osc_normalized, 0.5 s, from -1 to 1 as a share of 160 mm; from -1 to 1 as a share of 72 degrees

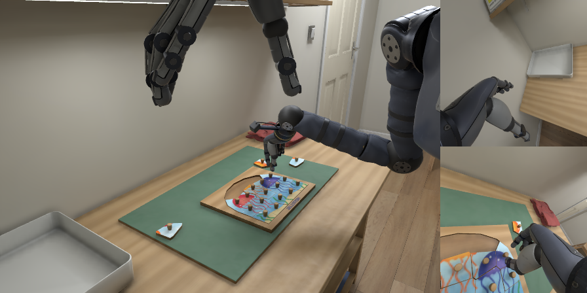R 269 -545 72, 0 0 -100, 8 -100 0, 13, tips 15 27 124, 15 66 126, 6 45 73, -10 41 65, -22 39 60. L 507 138 483, 0 0 -100, -100 0 0, 96, tips 15 12 123, 21 -106 124, 4 -106 125, -13 -107 122, -28 -104 102. Base. Camera 549 435 543, -10 -92 -37, -99 12 -1

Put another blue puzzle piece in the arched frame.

[-0.611, -0.583, 0.004, 0.003, 0.001, -0.182, 0.73, 0.000, 0.000, 0.000, 0.000, 0.000, 0.000, 0.001, 0.000, 0.006, -0.003, -0.007, -0.003, 0.000, 0.000, 0.000, 0.000, 0.000, 0.000, 0.000, 0.000, 0.000, -1.00, 0.000, 0.000, 0.000, 0.000, 0.000, 0.000, 0.000, 0.000, 0.000, 0.000, 0.000, 0.000, 0.000, 0.000, 0.000, 0.000, 0.000, 0.000]
